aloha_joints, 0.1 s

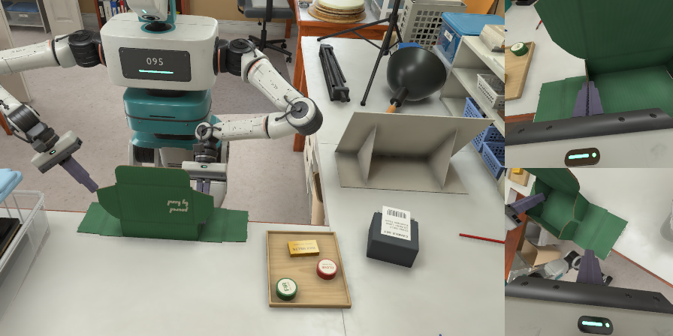R joints 74 72 -87 124 100 -55 25, 368 -164 72, 5 55 -83, 35 -79 -50, 0. L joints 80 41 -124 137 6 -89 115, 431 161 29, 77 1 -64, 1 -100 0, 2. Torso joints 322. Base. Camera 1235 323 871, -78 -2 -62, -5 100 4
[1.393, 0.718, -2.157, 2.394, 0.097, -1.549, 2.009, 0.02, 1.285, 1.260, -1.516, 2.169, 1.741, -0.962, 0.444, 0.00, 0.322, 0.000, 0.000, 0.000]

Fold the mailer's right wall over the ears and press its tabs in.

[1.393, 0.719, -2.157, 2.394, 0.096, -1.547, 2.010, 0.00, 1.228, 1.300, -1.522, 2.101, 1.852, -0.923, 0.382, 0.00, 0.322, 0.000, 0.000, 0.000]
